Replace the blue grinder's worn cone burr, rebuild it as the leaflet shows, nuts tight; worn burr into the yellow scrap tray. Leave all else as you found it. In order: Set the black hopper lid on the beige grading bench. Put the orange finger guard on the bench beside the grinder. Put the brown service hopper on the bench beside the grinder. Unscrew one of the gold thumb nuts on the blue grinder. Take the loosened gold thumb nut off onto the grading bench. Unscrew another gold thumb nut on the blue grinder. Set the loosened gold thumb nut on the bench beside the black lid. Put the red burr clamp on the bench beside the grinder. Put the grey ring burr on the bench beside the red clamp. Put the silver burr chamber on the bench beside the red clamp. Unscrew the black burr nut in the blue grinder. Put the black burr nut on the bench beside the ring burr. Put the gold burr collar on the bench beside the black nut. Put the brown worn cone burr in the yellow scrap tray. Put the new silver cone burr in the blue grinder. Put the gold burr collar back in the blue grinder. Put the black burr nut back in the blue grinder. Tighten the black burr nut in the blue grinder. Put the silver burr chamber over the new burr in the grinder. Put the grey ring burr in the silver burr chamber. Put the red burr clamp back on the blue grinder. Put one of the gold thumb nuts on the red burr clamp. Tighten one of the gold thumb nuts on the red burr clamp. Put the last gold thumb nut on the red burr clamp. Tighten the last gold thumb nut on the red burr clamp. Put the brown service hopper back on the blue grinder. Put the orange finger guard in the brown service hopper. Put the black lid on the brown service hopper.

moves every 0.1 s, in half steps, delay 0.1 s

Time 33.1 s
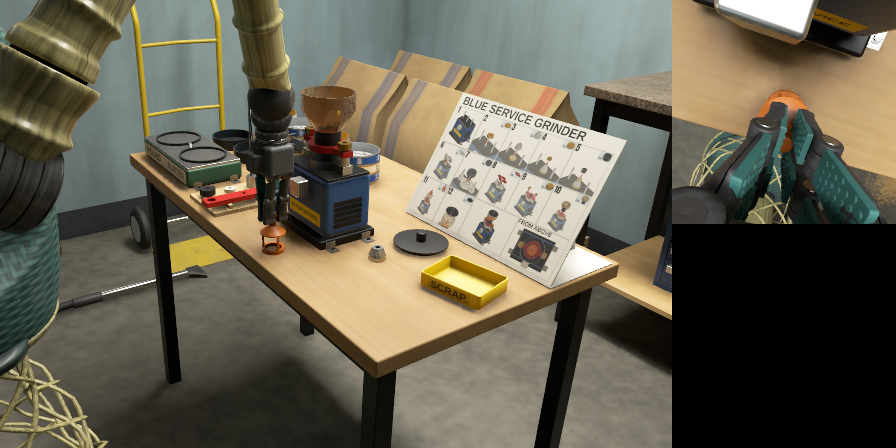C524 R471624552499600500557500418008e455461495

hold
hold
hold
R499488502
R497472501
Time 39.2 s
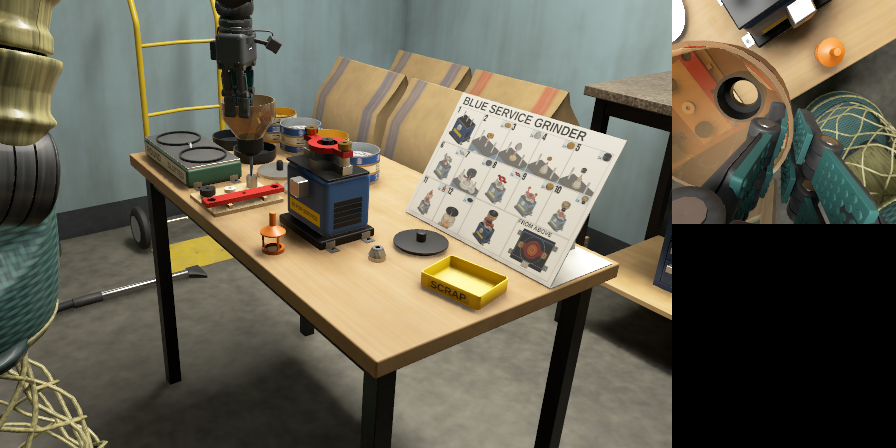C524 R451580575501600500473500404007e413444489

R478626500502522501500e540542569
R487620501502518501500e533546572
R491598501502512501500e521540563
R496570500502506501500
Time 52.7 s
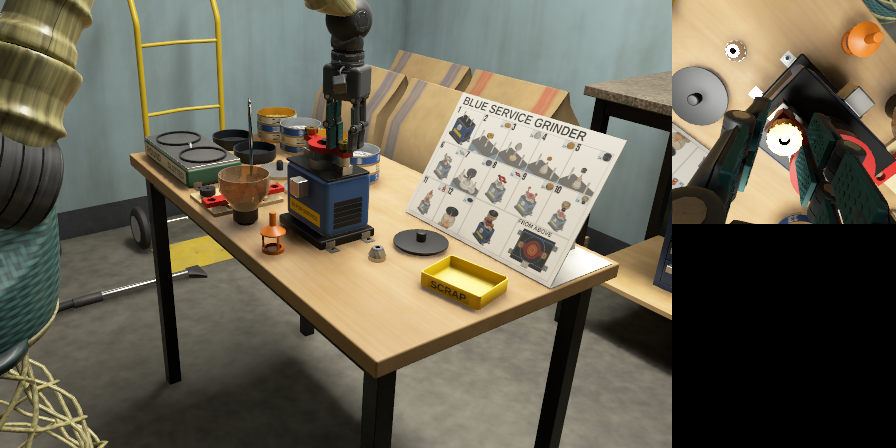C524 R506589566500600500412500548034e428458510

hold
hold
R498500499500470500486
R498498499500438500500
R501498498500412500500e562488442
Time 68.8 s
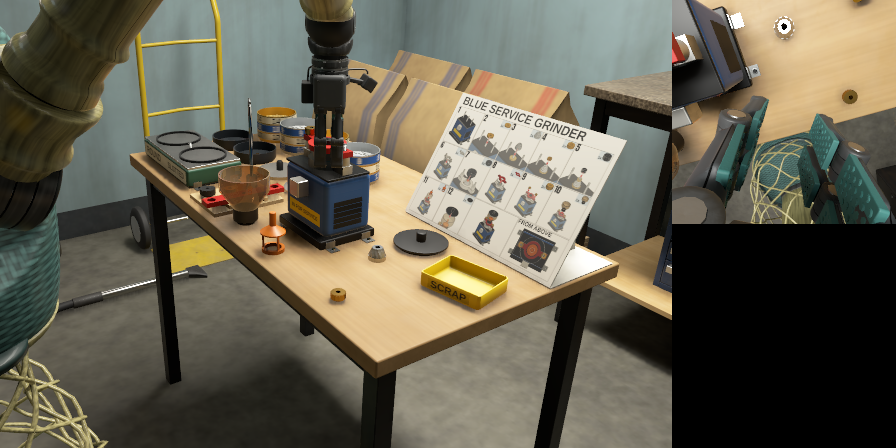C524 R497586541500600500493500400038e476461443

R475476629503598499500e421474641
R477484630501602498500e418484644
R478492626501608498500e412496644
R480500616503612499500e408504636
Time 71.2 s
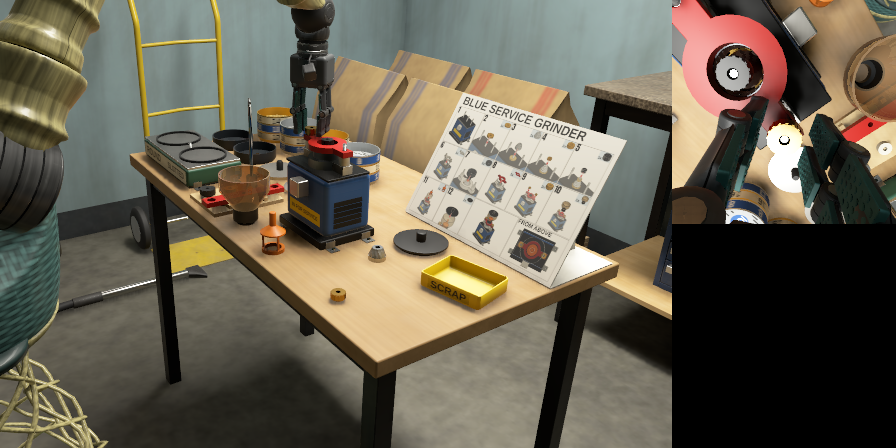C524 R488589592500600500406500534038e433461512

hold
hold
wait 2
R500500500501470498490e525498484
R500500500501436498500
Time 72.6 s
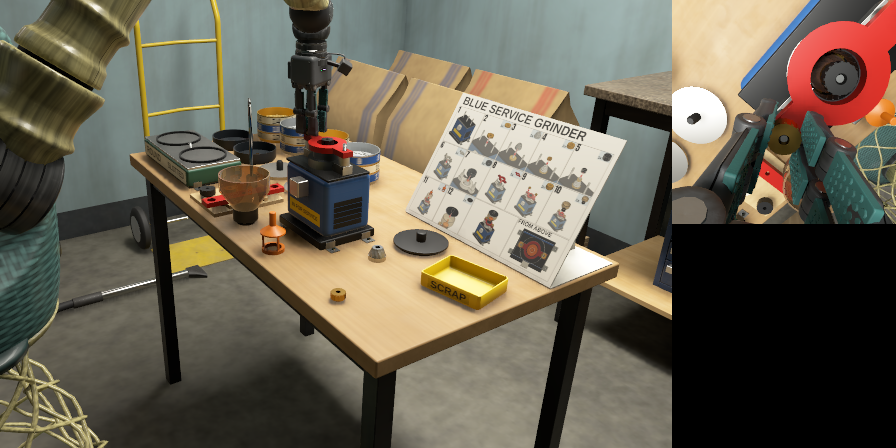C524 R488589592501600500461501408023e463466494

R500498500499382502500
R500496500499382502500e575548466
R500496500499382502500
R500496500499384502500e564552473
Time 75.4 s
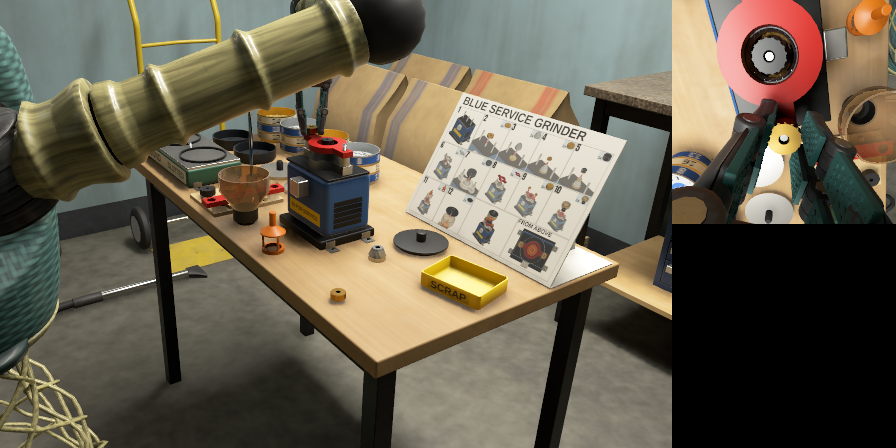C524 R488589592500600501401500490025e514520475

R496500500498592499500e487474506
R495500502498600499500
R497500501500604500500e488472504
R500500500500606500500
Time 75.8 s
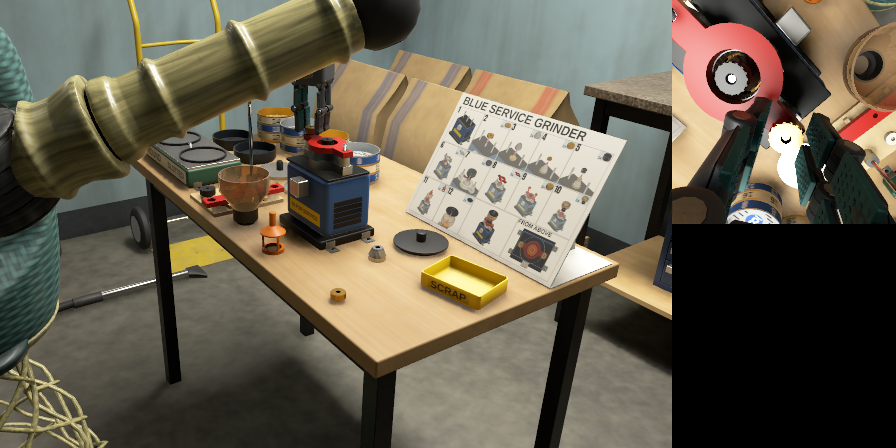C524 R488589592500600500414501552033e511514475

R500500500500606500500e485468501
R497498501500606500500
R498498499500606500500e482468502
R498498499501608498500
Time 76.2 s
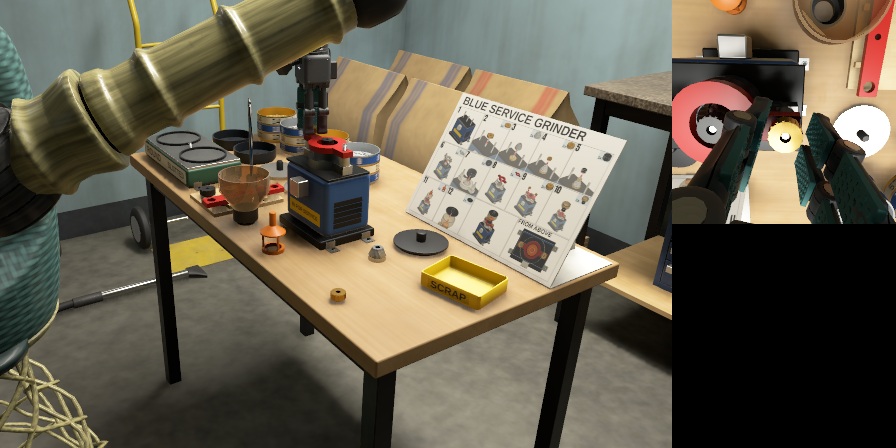C524 R488589592500600499478501598033e508507476

R500500500500608500500e479464505
R499498502500608500500e479466505
R499500502500606500500
R500500500500606500500e474460507
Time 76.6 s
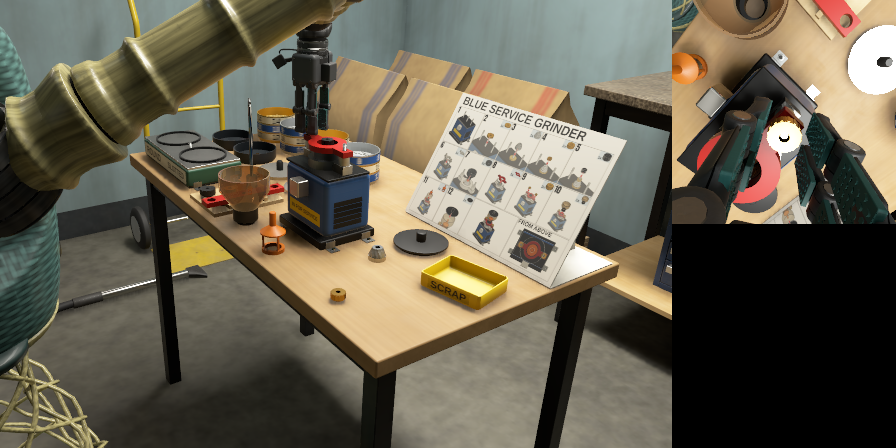C524 R488589592500600500556501583033e503500477

R498498499500608500500e472460507
R498500499500610500500
R500498500500612500500e461456513
R497498501500612500500e461456513
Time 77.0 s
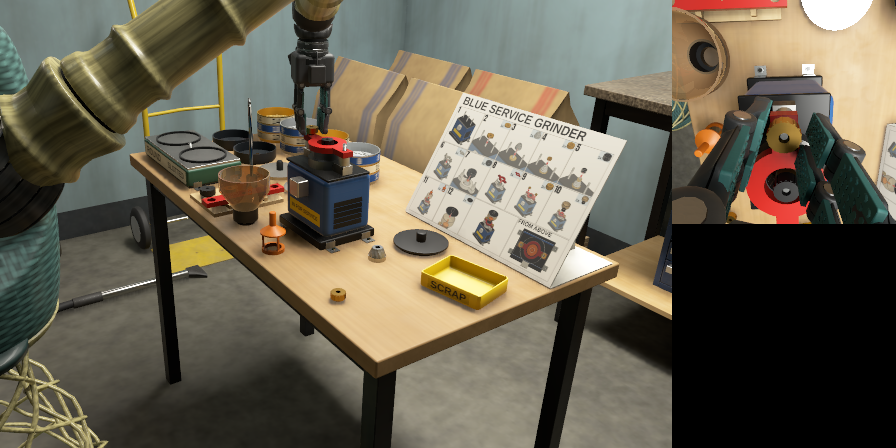C524 R488589592499600500599501516033e497491479

R498500499500612500500e455454517
R500500500498614499500e449452522
R500498500498616499500
R500498500501618498500e439452526
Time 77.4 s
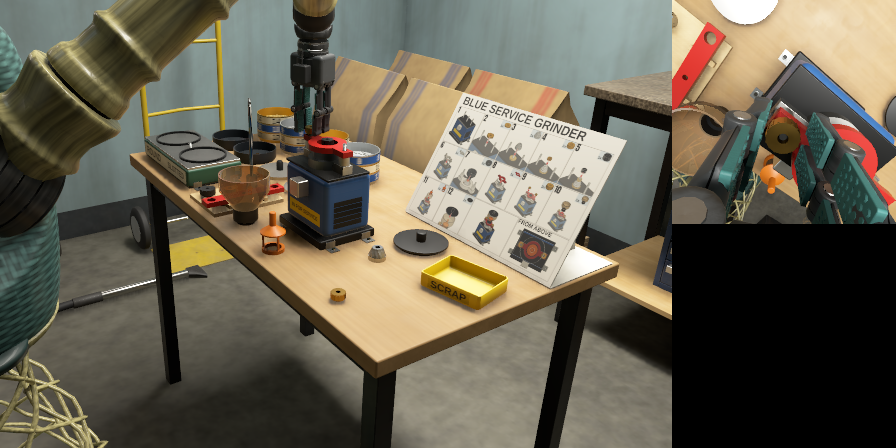C524 R488589592499600500577501436033e487481483

R498498499501618498500
R498500499500618500500e432456532
R499500502500618500500
R499500502500618500500e424464538
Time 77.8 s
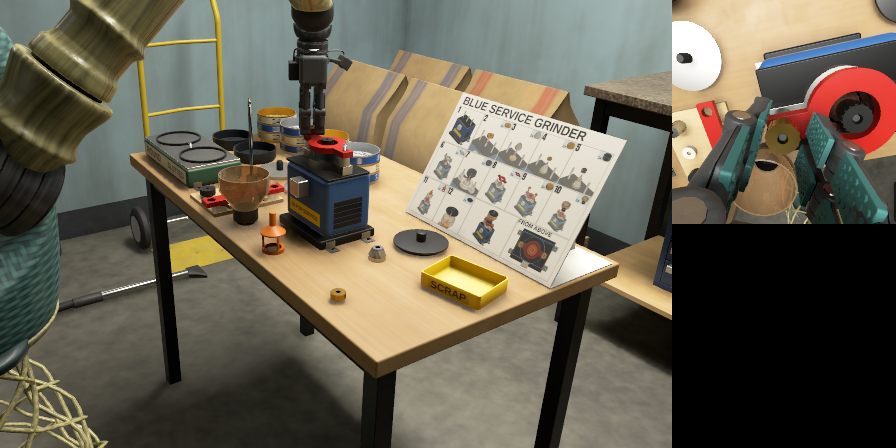C524 R488589592500600501499501400033e473470489

R498498499498618499500
R500498500498616499500e420472543
R500500500501616498500
R500502500501618498500e416484547
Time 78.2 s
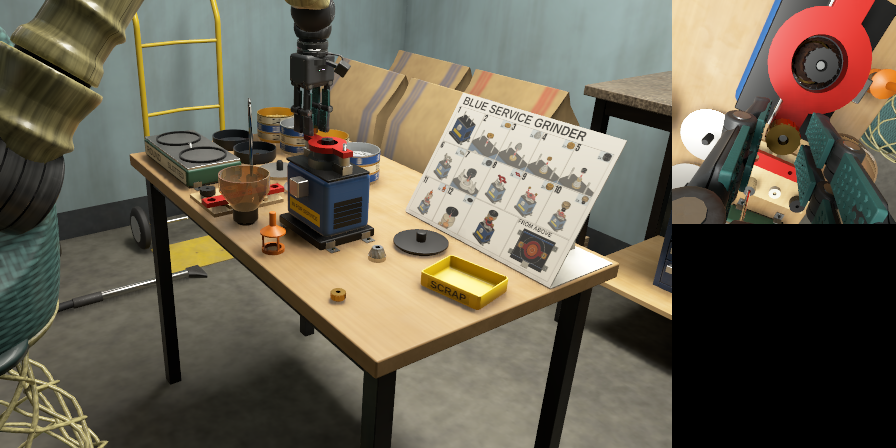C524 R488589592500600500421500438033e455463498

R500500500498614499500
R498500499498596499500
R500500500500576500500e446498531
R500498500501542498500
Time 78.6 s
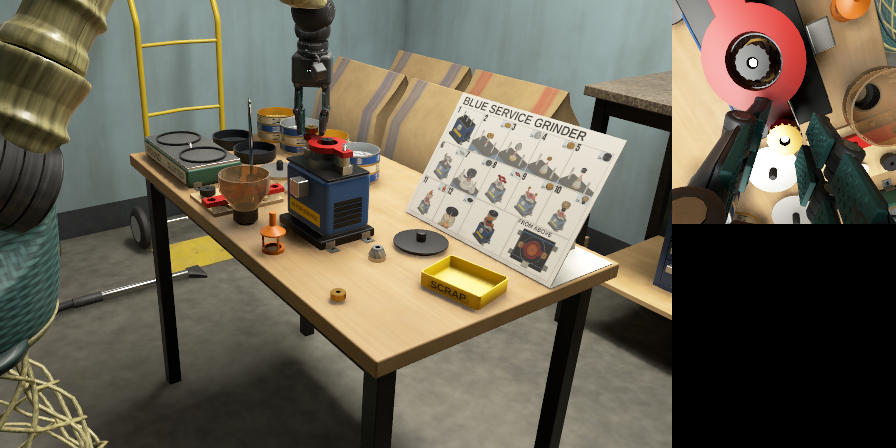C524 R488589592500600500401500516033e438461509

hold
R500500500500500500500
hold
R498500499500494500487
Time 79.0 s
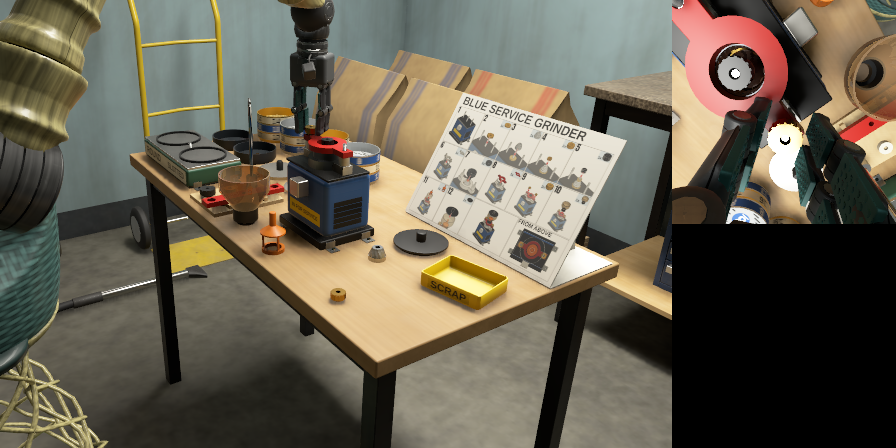C524 R489589592501600500406500535033e434461511

R498500499500470500500
R500500500500440500500e547500473
R500500500500412500500
R500500500499392502500e582508452
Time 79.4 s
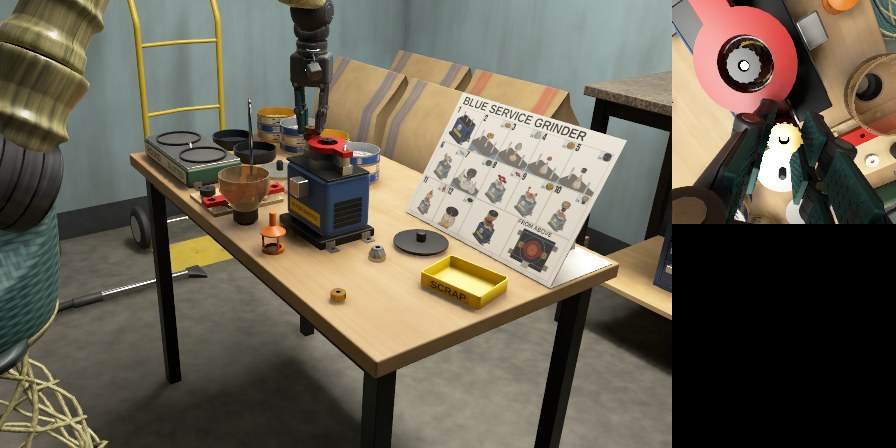C524 R488589592501600500401501512024e439461508

R500500500499384502500
R500498500501382503500e592520447
R500498500501382503500
R500498500501382503500e591534451
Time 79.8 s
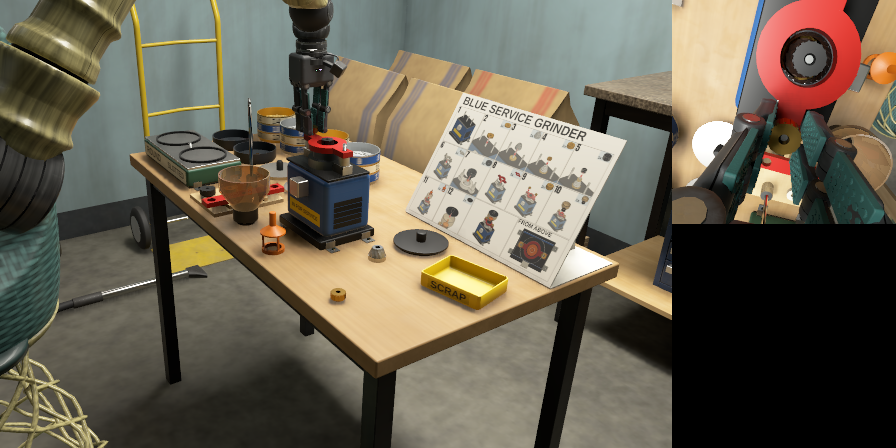C524 R488589592501600500425501434023e456463498

R500498500501382503500
R500498500499382502500e583544461
R500498500499384502500
R500496500501382503500e573548465
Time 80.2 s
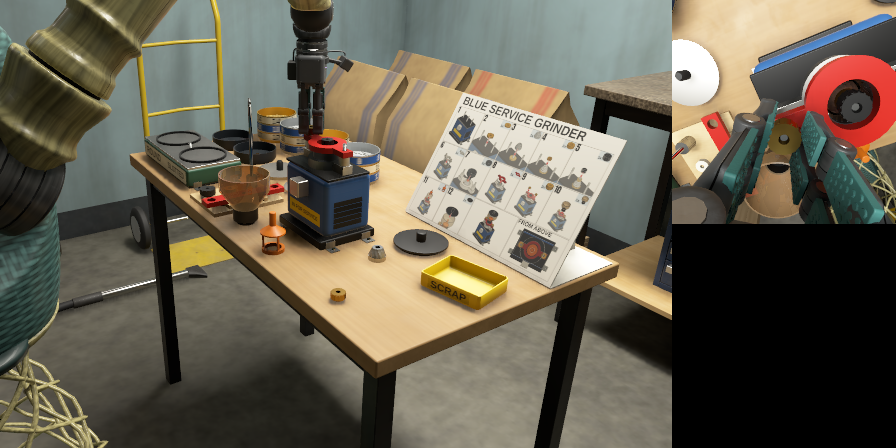C524 R488589592500600500504500400023e474471489

R500496500501382503500
R500496500501382503500e562552472
R500496500500386500500e559552475
R500496500502388501500
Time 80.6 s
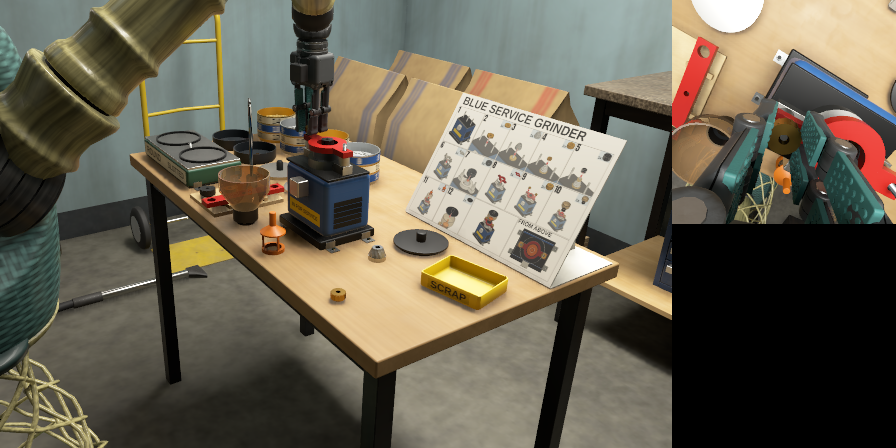C524 R488589592500600500581500441023e488481483

R500496500501388503500e545548483
R500496500499388502500
R500496500500390500500e537546486
R500496500500392500500
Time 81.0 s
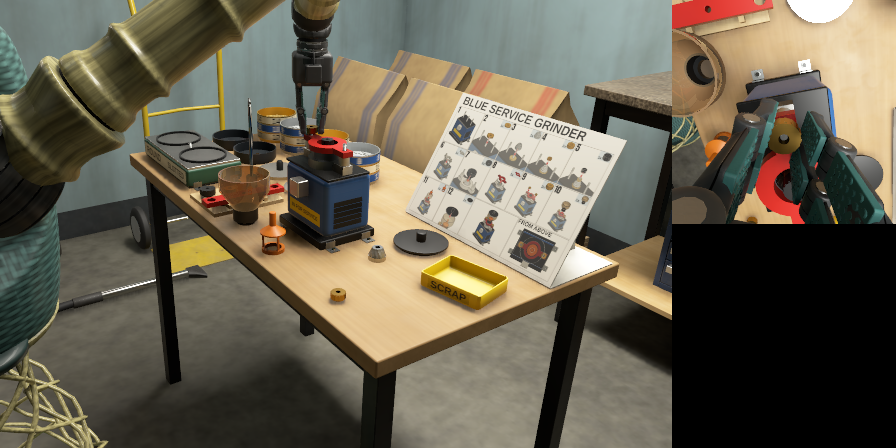C524 R488589592500600500598500521023e497492479

R500496500500392500500e531542490
R500496500500392500500
R500496500499394502500e524538492
R501496498499392502500
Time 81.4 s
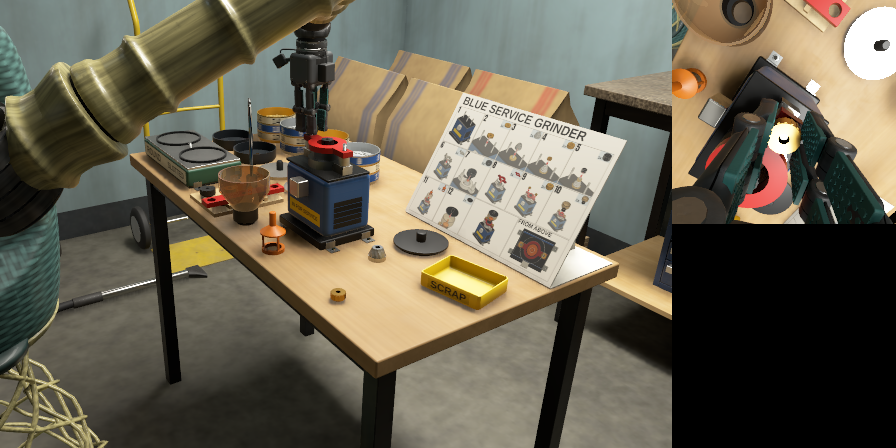C524 R488589592500600500551500586023e504501477

R501496498500392500500e522536493
R500496500500394500500
R500496500500394500500e518536496
R500496500500394500500
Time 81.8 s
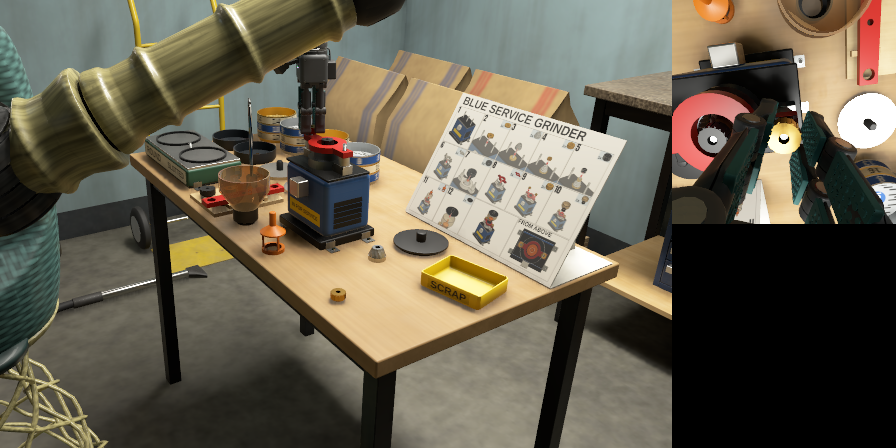C524 R488589592500600500473500596023e509509476

R501496498500392500500e515530495
R501496498500394500500
R501496498500396500500e511528498
R501496498500404500500
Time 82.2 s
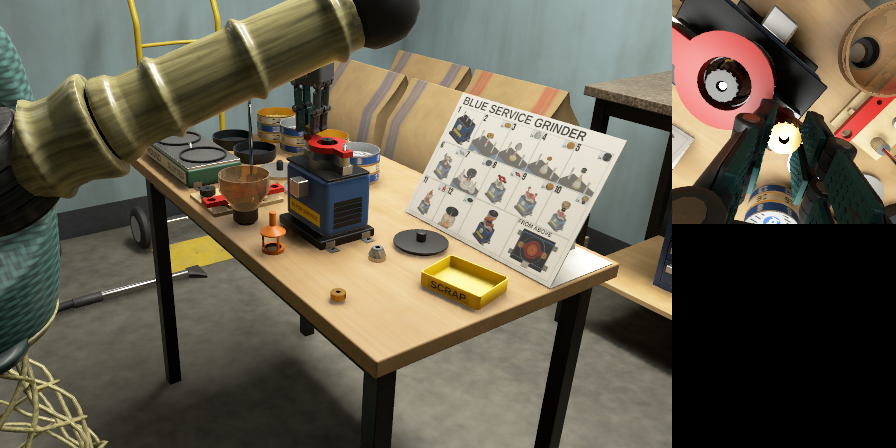C524 R488589592500600500412500547023e512515475

R501496498500418500500e508522501
R501496498498442499500
hold
R501496498500510500510
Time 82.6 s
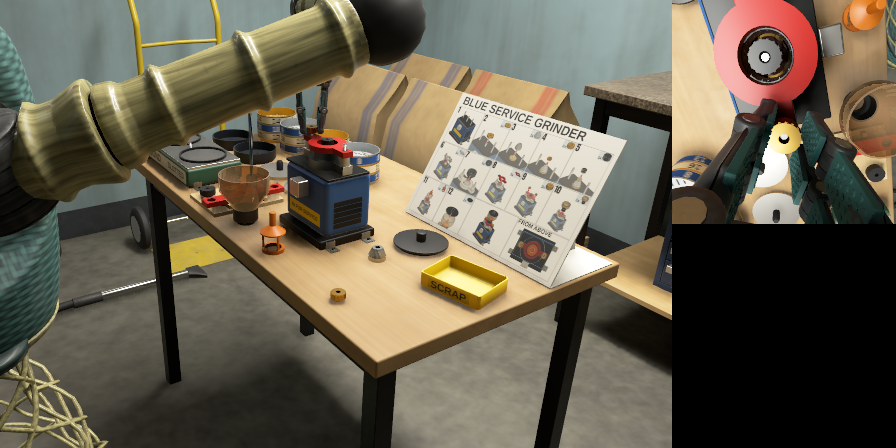C524 R488589592500600500401500489023e514520475

R501496498500544500500e496488500
R498498499498572499500
R495502502498590499500e490476505
R497500503500600500500
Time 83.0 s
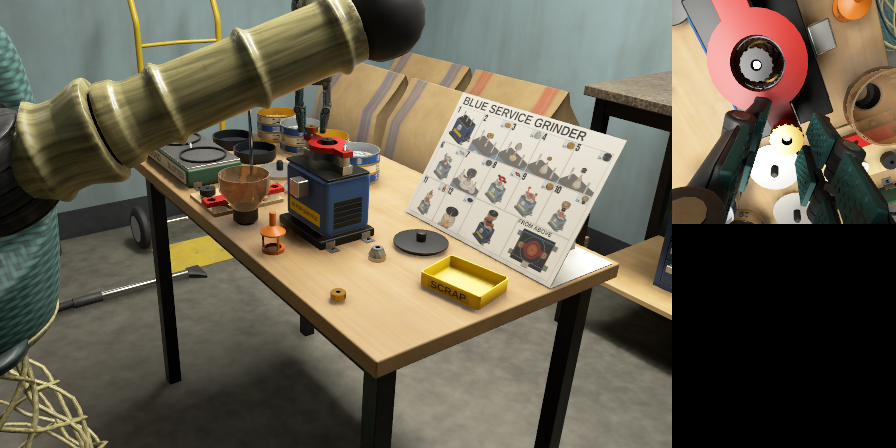C524 R489588591500600500401500517033e513518475

R498500499500606500500e487472501
R498498499500606500500
R497498501500608500500e486470503
R499498502500606500500
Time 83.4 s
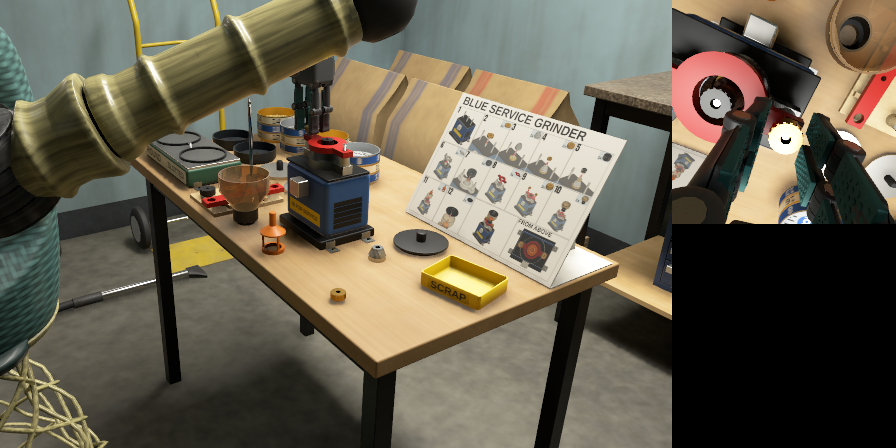C524 R488589592500600500441500581033e510512476

R500500500500606500500e483468504
R500500500500608500500
R498500499501608498500e479464505
R498498499501608498500
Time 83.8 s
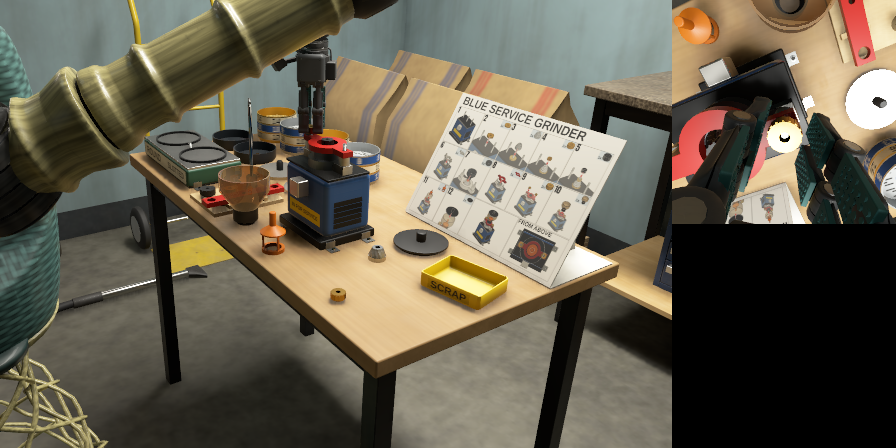C524 R488589592500600500518500598033e506504476

R500498500500606500500e476464506
R499498502500606500500
R500500500500606500500e471462508
R498498499500610500500
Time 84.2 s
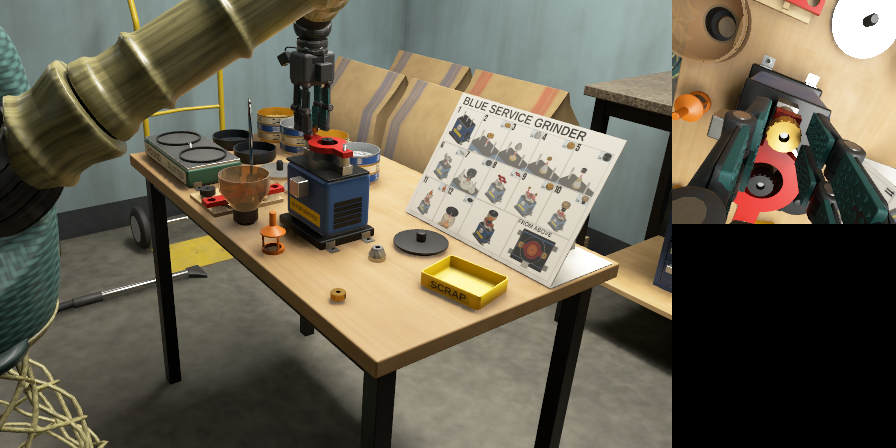C524 R488589592500600500584500554033e501496478

R498500499500612500500e463456512
R499500502500612500500
R499500502500612500500e458456516
R500498500500614500500
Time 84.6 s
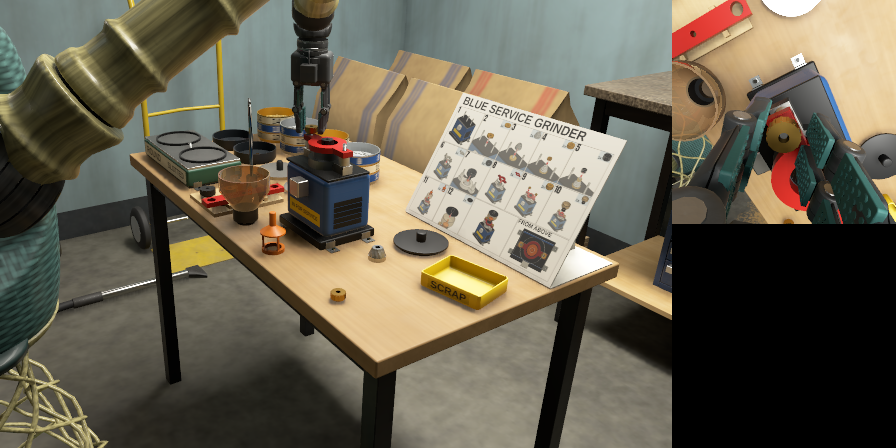C524 R488589592499600500597501474033e493486481

R499498497500616500500e447452521
R498498499500618500500
R499500502500618500500e436454529
R499500502498618499500e433456530
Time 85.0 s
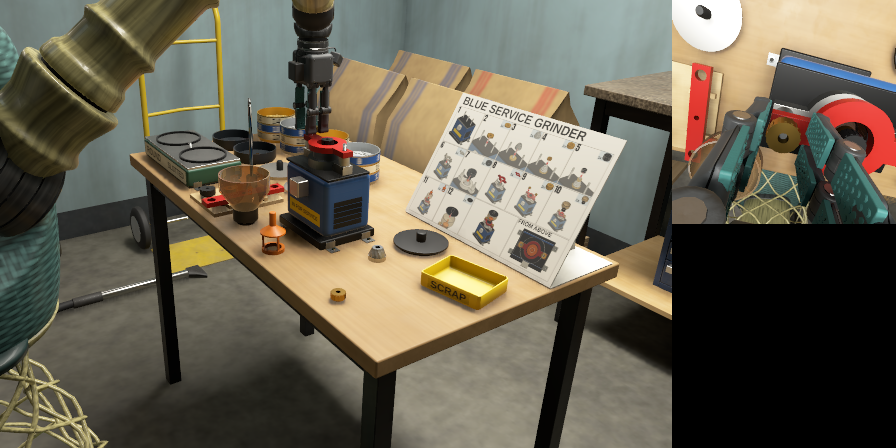C524 R488589592499600500542501409033e481476485

R500500500498618499500
R500500500499618497500e424460538
R498498499501618498500
R500498500500618500500e419470540
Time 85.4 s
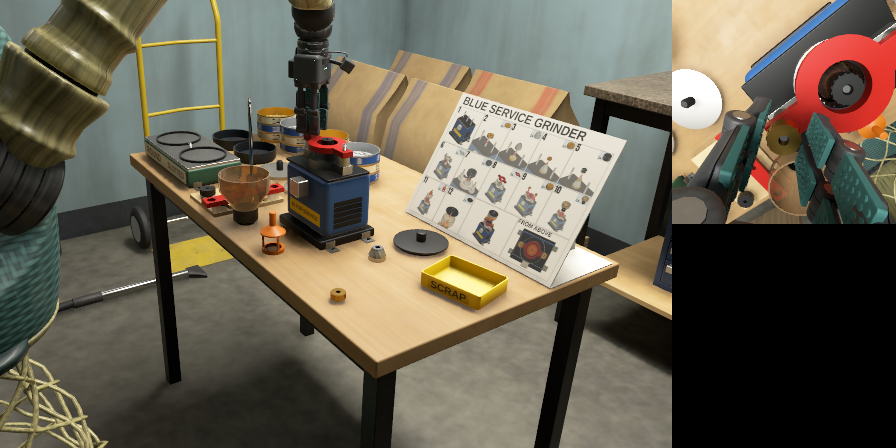C524 R488589592500600500456500410033e466467493

R500500500500618500500
R500500500498618499500e416482547
R498500499499614497500
R500500500501598498500e429492542
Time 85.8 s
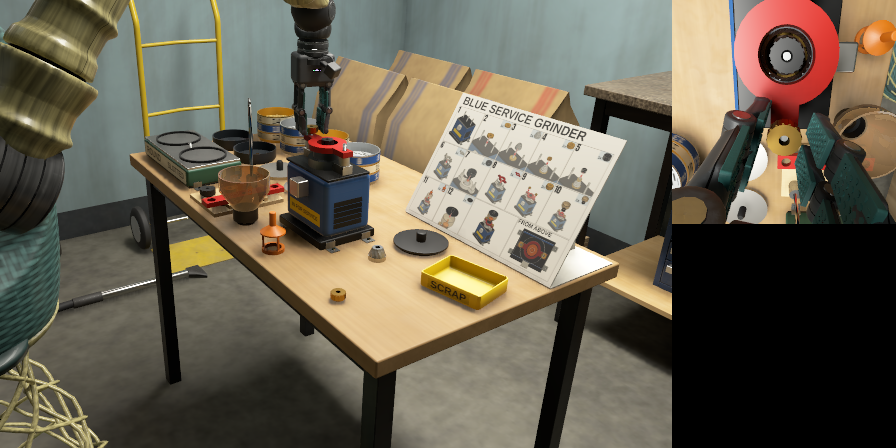C524 R488588592500600500402500478033e448461502

R500500500500574500500
R500500500500542500500
R500500500498514499500
hold
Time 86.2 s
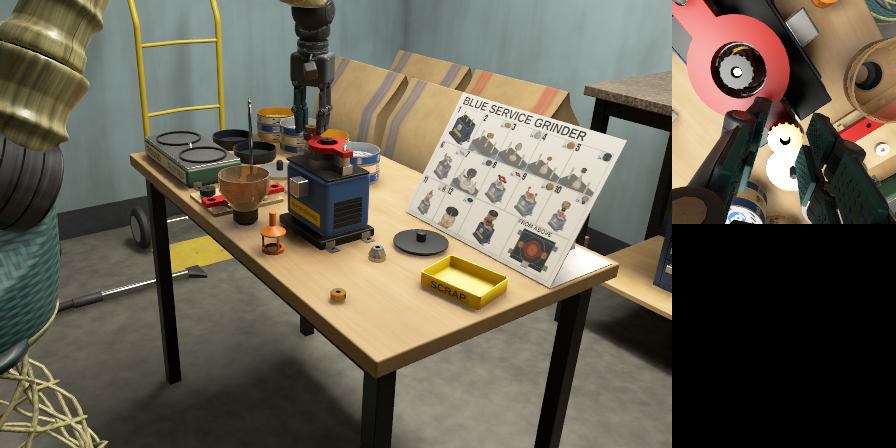C524 R488588592500600501406500534033e436460509

hold
R500500500500470500487
R498500499502436501500e551500468
R500500500502410501500
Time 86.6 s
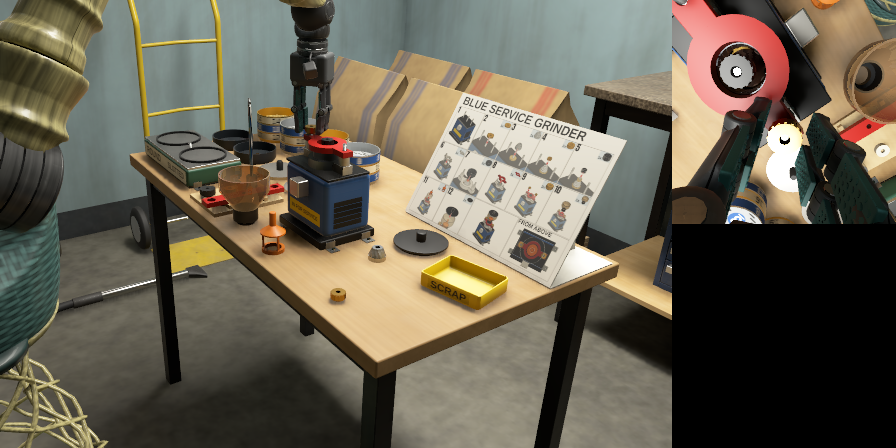C524 R488588592500600500404501526033e437461509

R503498499500392500500e582510452
R500498500500384500500
R500498500500384500500e587522451
R500498500500382500500
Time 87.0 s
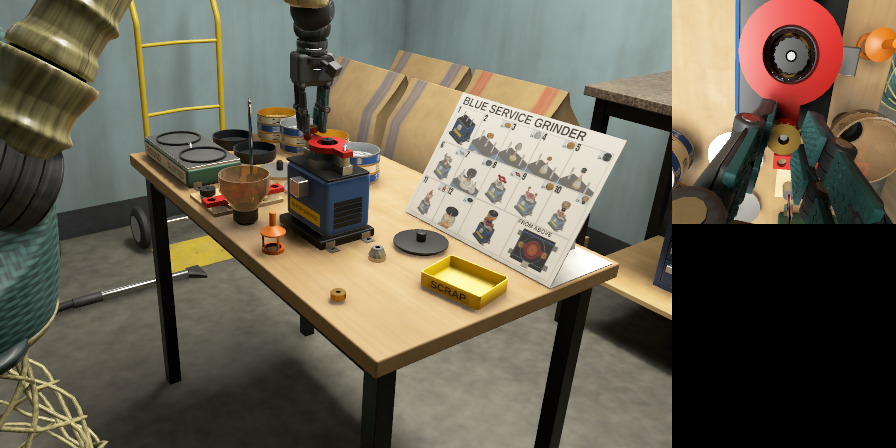C524 R488588592500600500413500452024e454462499

R500498500501382503500
R500498500501384503500e584540459
R500498500499382502500
R500498500499382502500e577548465
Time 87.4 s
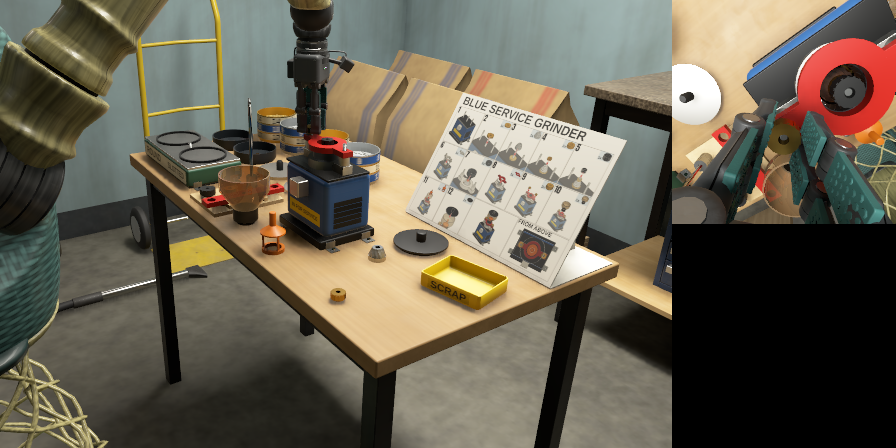C524 R488589592501600500483500402024e471469490

R500498500501382503500
R500496500501384503500e567552470
R500496500499382502500
R500496500500384500500e553550477
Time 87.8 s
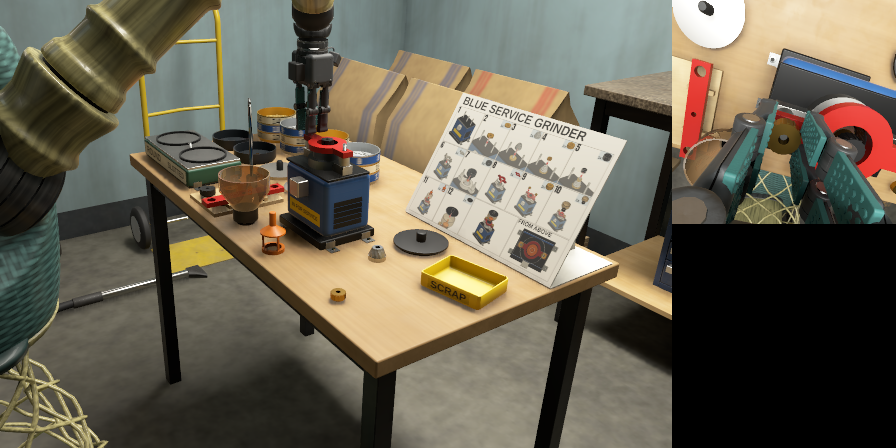C524 R488589592500600500565500424024e486479483

R500496500502386501500
R500496500501386503500e546550481
R500496500499388502500
R500496500500390500500e537544488
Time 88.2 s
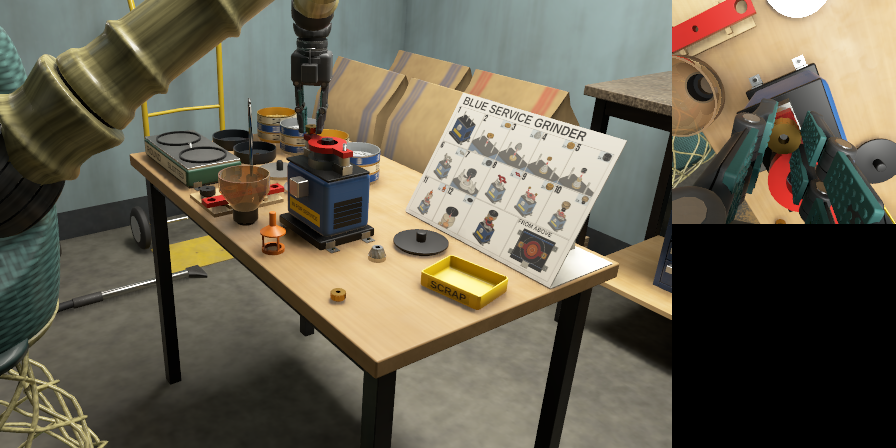C524 R488589592500600500600500501023e496490479

R500496500500390500500
R501496498500392500500e529542490
R501496498500394500500
R501496498499394502500e524540492
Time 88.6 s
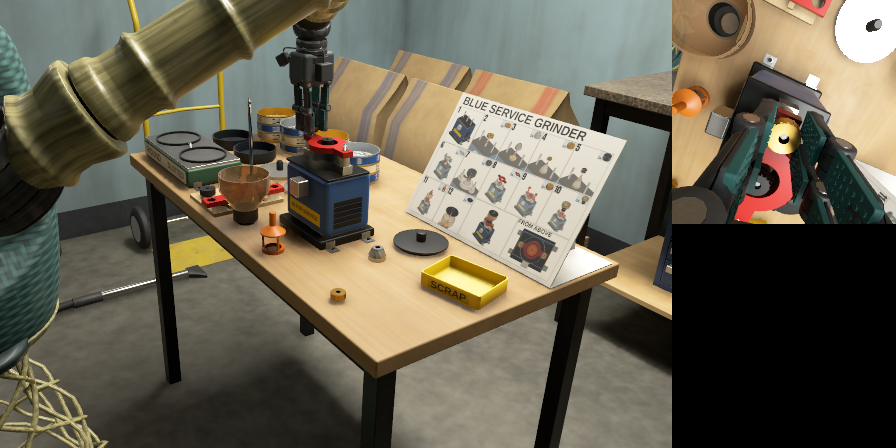C524 R488589592501600499567500574023e503499477

R500496500499394502500
R500496500500394500500e521536495
R500496500500392500500
R501496498500392500500e518536496
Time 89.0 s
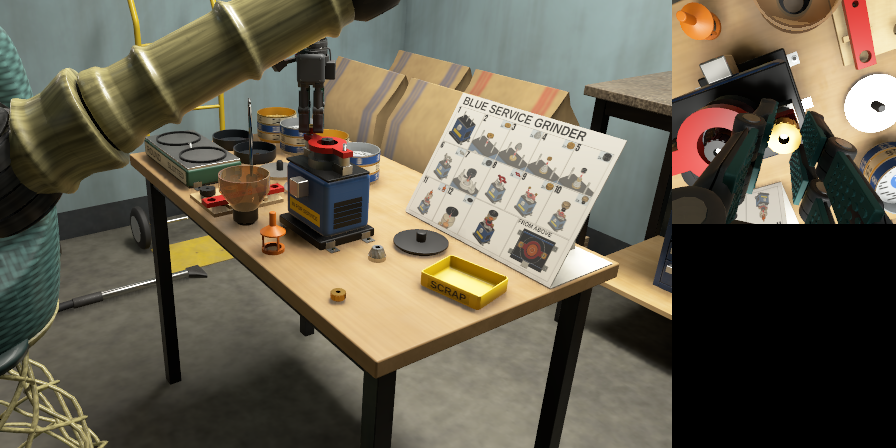C524 R488589592500600500493500600023e508508476

R501496498500394500500
R501496498500396500500e513528499
R501496498500398500500
R500496500500398500500e511528500
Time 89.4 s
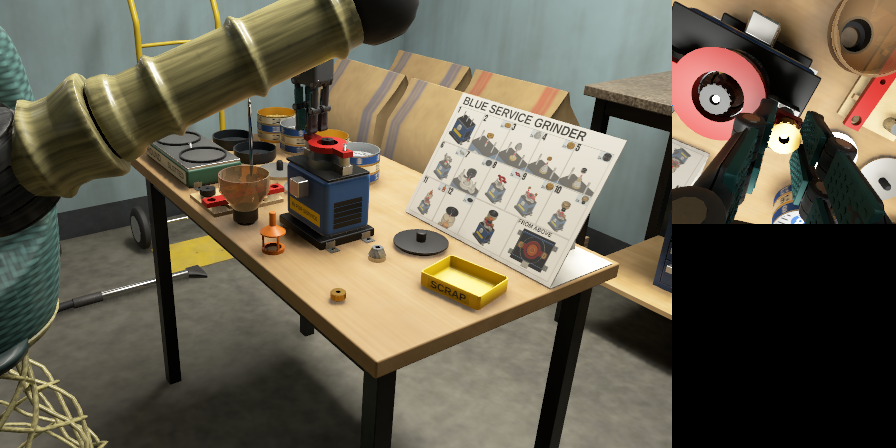C524 R488589592500600500424500565023e512515475

R500498500498402499500
R500500500498414499500e508524501
R500498500500440500500
R501496498500470500500
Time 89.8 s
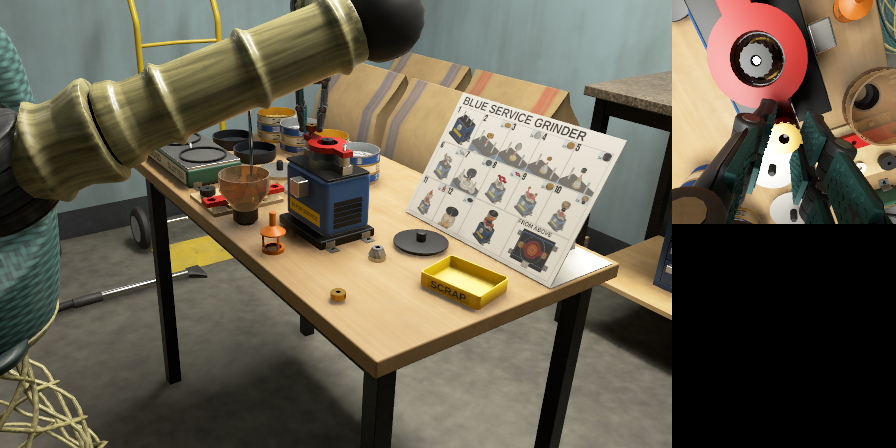C524 R488588592500600500400500499023e514520475

R501494498
R500492500
R500492500
hold
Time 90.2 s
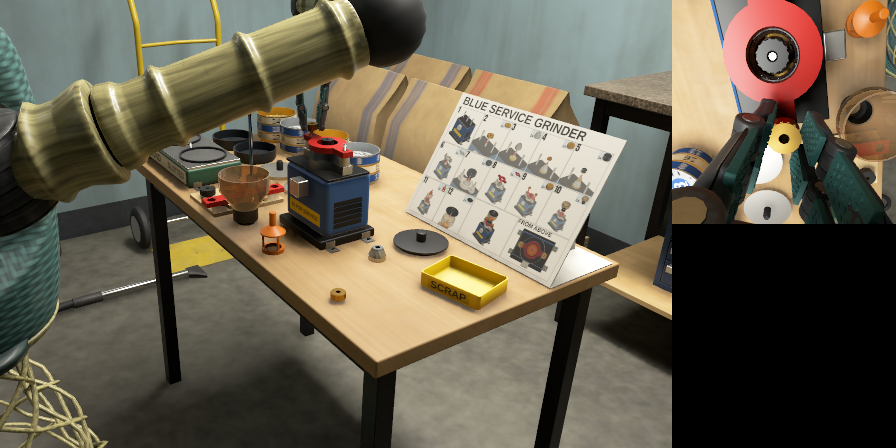C524 R488587592500600501401500485023e514521475

hold
R501484498500506500500
R501470496500516500500
R510458485500546500500e496474483
